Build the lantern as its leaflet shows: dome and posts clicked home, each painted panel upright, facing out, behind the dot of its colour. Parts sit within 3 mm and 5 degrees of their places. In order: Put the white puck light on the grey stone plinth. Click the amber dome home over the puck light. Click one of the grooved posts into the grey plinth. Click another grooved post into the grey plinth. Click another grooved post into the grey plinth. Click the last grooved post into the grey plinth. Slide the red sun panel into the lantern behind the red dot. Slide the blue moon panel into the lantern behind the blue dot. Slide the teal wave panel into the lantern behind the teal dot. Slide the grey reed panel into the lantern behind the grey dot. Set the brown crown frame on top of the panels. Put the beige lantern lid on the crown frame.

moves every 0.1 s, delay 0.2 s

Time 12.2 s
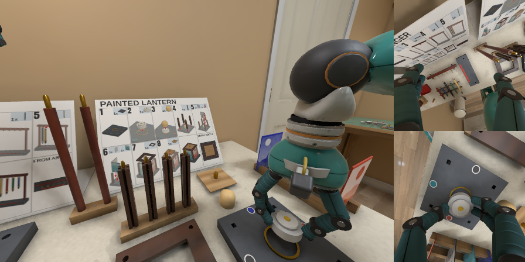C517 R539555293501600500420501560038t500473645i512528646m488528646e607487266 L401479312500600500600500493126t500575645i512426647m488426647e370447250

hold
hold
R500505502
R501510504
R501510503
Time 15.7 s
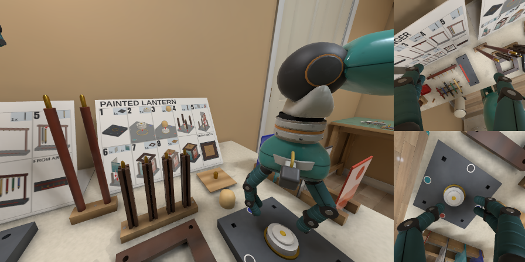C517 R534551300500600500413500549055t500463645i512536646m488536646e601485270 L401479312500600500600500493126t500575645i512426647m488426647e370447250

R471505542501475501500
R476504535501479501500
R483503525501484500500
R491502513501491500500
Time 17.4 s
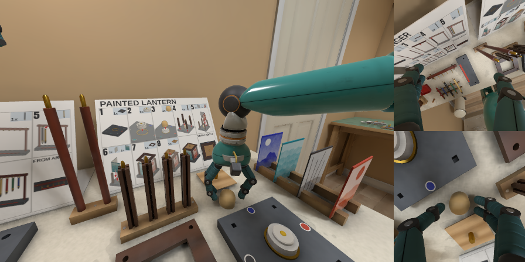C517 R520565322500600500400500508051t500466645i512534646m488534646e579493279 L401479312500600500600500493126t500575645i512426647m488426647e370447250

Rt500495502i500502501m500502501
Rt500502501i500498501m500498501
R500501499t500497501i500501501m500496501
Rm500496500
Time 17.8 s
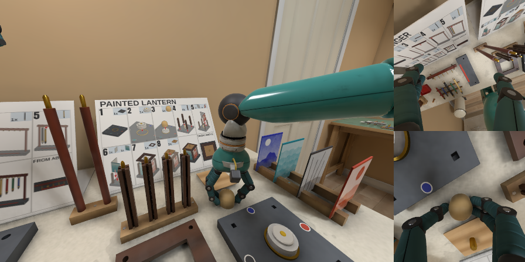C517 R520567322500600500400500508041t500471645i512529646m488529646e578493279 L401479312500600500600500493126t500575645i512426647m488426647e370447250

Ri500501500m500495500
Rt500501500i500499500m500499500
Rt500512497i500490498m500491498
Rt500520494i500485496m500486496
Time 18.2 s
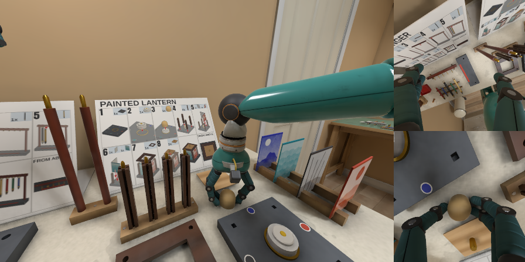C517 R520567322500600500400500508040t500470645i512529647m488525647e579493279 L401479312500600500600500493126t500575645i512426647m488426647e370447250

Rt500515496i500489497m500489496
Rt500516495i500489497m500486495
Rt500519493i500486496m500483494
Rt500520492i500485495m500482494
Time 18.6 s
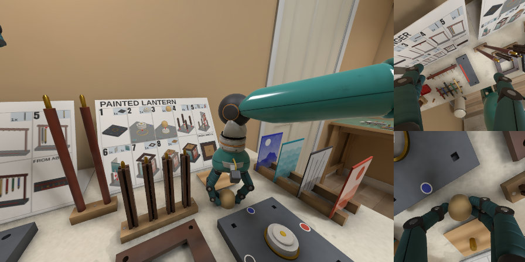C517 R520567322500600500400500508034t500474645i512525646m488525646e579493279 L401479312500600500600500493126t500575645i512426647m488426647e370447250

Rt500522492i500484495m500481494
hold
R500498500
R500487500
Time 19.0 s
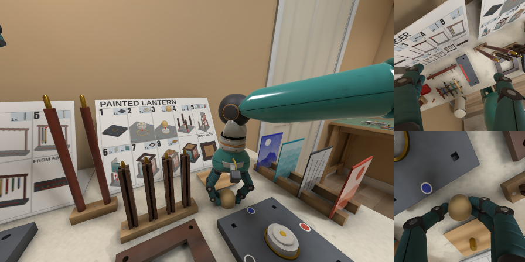C517 R520567322500600500400500508033t500474645i512525646m488524646e579493279 L401479312500600500600500493126t500575645i512426647m488426647e370447250

R501476499500501499500
R505470494500504499500
R510471486500509500500
R518476473500516500500
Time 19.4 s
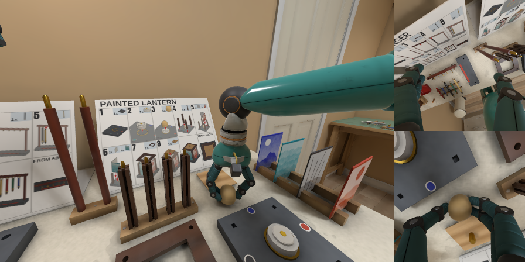C517 R521559321500600500401500510033t500474645i512525646m488524646e581489280 L401479312500600500600500493126t500575645i512426647m488426647e370447250

R525482462500522500500t500523492i500483495m500480494
R529485457500525500500
R529486458499525500500t500526490i500481494m500478492e539490479
R524492465499521500500t500529488i500478493m500475491
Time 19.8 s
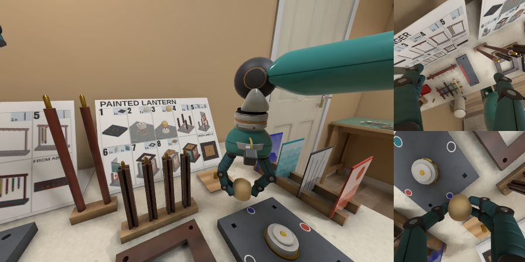C517 R529551309500600501406500534033t500474645i512525646m488524646e597485273 L401479312500600500600500493126t500575645i512426647m488426647e370447250

R518500473499517500500t500530487i500477492m500474490
R510510484499510500500
R504516493500504500500t500524490i500481494m500478492
R501513498t500521493i500484496m500481494
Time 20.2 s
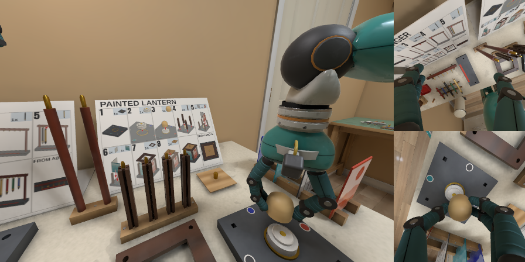C517 R538549295500600501420500560033t500475645i512524646m488524646e607484267 L401479312500600500600500493126t500575645i512426647m488426647e370447250

hold
Ri500484495
hold
R500500500
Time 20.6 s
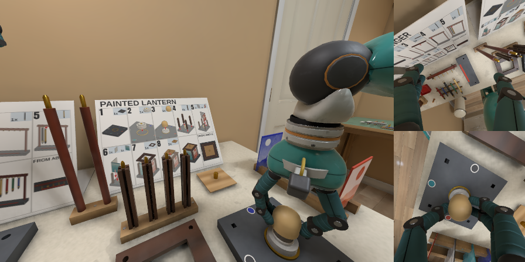C517 R539553294500600501421500561033t500474645i512524646m488524646e607486266 L401479312500600500600500493126t500575645i512426647m488426647e370447250

R500504499
R500507499
R499508499
R499507500
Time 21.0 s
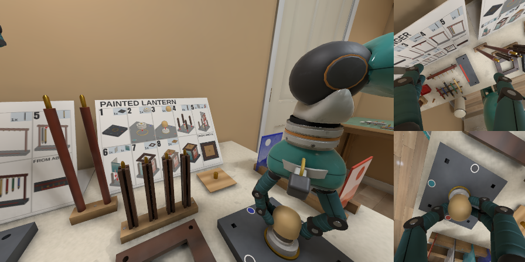C517 R539554294500600501421500561033t500474645i512524646m488524646e607486266 L401479312500600500600500493126t500575645i512426647m488426647e370447250

R500507500
R500506500
R500506500
R500507500
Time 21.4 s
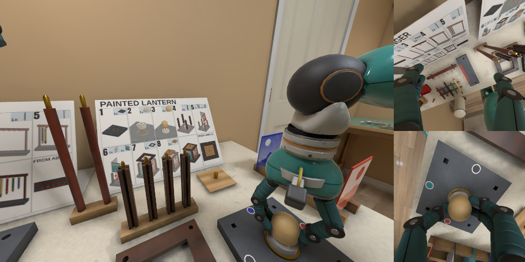C517 R538557294500600501421500561033t500474645i512524646m488524646e606488266 L401479312500600500600500493126t500575645i512426647m488426647e370447250

R500507500
R501509499t500525490i500483494m500479493
R501512499t500528488i500480493m500477491
R501514499t500531486i500478492m500476491
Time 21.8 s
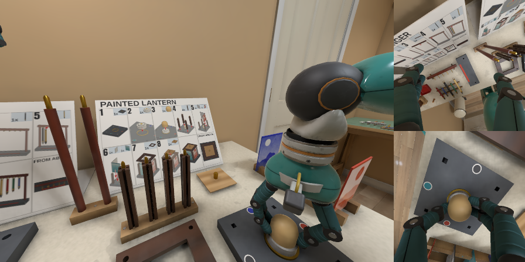C517 R538558294500600501421499561033t500474645i512524646m488524646e606489266 L401479312500600500600500493126t500575645i512426647m488426647e370447250

hold
hold
hold
hold
R501506500t500530487i500479493m500477492
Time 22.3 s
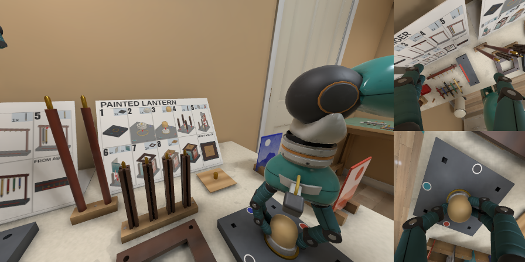C517 R538559294500600502421499561032t500474644i512523645m488523645e606489266 L401479312500600500600500493126t500575645i512426647m488426647e370447250

R501501500t500522492i500485496m500483495
R501500500t500508498i500494499m500494499
Rt500499500i500501500m500501500
Rt500498500i500501500m500501500
Rt500497500i500502500m500503500
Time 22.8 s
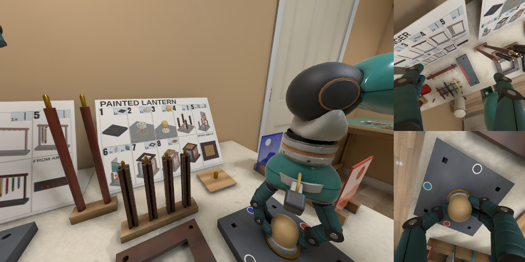C517 R538558294500600501421500561034t500473644i512524646m488524646e606489266 L401479312500600500600500493126t500575645i512426647m488426647e370447250

Rt500497500i500503500m500503500
Rt500497500
Rt500499500
Rt500499500i500503500m500503500
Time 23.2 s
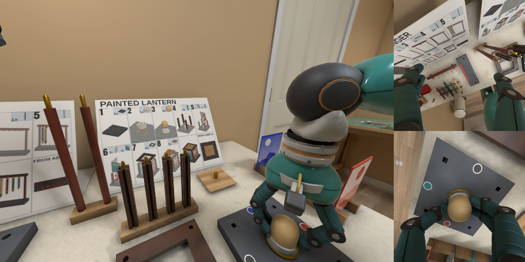C517 R539559294500600501421500561042t500469644i512528646m488528646e606489266 L401479312500600500600500493126t500575645i512426647m488426647e370447250

Rm500503500
Rt500498501i500503500m500503500
hold
Ri500502501
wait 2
R500488500
R499475500
R498467502499501502500
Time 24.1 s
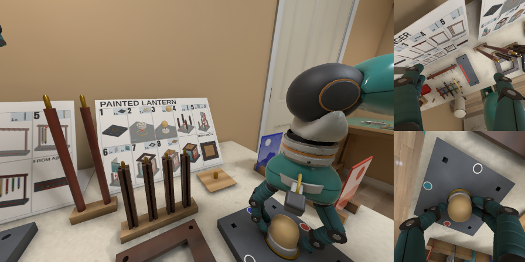C517 R539558294500600501421500561048t500467645i512532647m488531646e606488266 L401479312500600500600500493126t500575645i512426647m488426647e370447250

R495466503498502504500t500504500i500495500m500497500
R488467507495504508500t500505500m500496500e499485503
R481471510492507512500i500495500e496490505
R477473514491509514500t500504500i500496500m500496500
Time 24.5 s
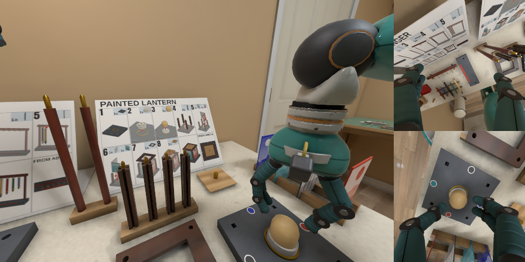C517 R536543295494600498423497563043t500470645i512529647m488529646e607481267 L401479312500600500600500493126t500575645i512426647m488426647e370447250

R475474514490509515500t500507498i500494498m500495499
R473475515489509516500t500502500i500498500m500498500
R471480516489509516500t500506499i500494499m500496500
R469485517488509515500t500512497i500490498m500491498
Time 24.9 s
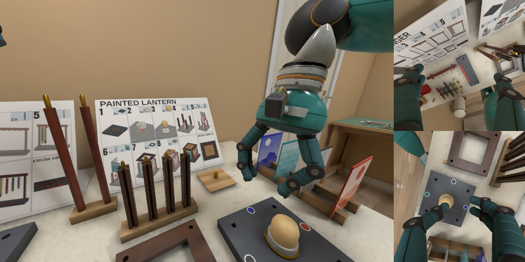C517 R525531301471595486433491574032t500475644i512524646m488525646e604481269 L401479312500600500600500493126t500575645i512426647m488426647e370447250

R468489517488508515500t500498501i500501501m500500501
R466492518488508515500i500504501
R465494519487508514500t500492502
R464496518486507514500
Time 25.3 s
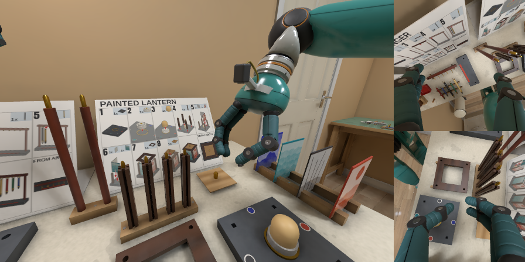C517 R510525308449582475445491583028t500477645i512522646m488522646e595486274 L401479312500600500600500493126t500575645i512426647m488426647e370447250

R465496517487507513500
R472497514489506511500
R480497511492504508500
R490499506496502504500
